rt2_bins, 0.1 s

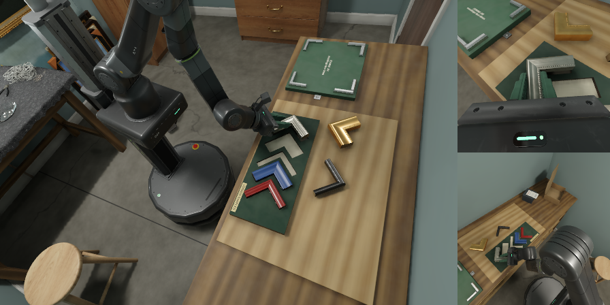R 591 168 907, 47 63 -62, 80 -60 0, 25. Base. Camera 834 -325 1599, -42 36 -83, 83 53 -19

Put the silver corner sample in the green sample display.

0 128 128 127 128 128 128 254 128 128 128
